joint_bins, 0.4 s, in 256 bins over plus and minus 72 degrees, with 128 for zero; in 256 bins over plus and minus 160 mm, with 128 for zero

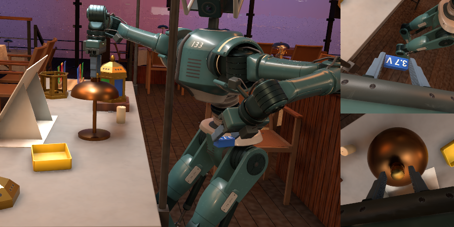R joints 106 39 -87 106 -74 100 -82, 421 -143 241, 1 -1 -100, 49 87 -1, 48. L joints 82 114 -87 100 -40 96 -102, 231 455 172, 2 -75 -66, -100 -3 1, 51. Torso joints 347. Base. Camera 816 1340 485, -42 -88 -24, -91 41 6

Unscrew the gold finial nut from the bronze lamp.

134 128 120 128 132 123 210 112 128 128 128 128 128 128 128 95 127 128 128 128
